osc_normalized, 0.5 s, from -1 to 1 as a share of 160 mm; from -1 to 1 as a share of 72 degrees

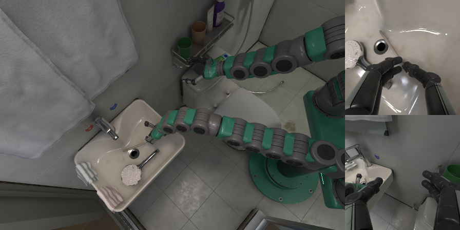R 769 -254 1080, 88 -21 -43, -24 -97 0, 84, tips 0 -52 145, 12 50 147, -12 50 147. L 973 -24 808, 56 5 -83, -24 -94 -23, 1, tips 0 10 146, 12 -8 147, -12 -8 146. Camera 741 279 1870, 10 -37 -92, -99 -5 -9

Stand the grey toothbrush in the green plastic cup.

[0.000, 0.000, 0.000, 0.000, 0.000, 0.000, -0.35, 0.000, 0.000, 0.000, 0.000, 0.000, 0.000, 0.000, 0.000, 0.000, 0.011, -0.008, -0.184, -0.015, -0.003, 0.030, 0.65, 0.000, 0.026, 0.003, 0.000, -0.022, 0.001, 0.000, -0.024, 0.000]
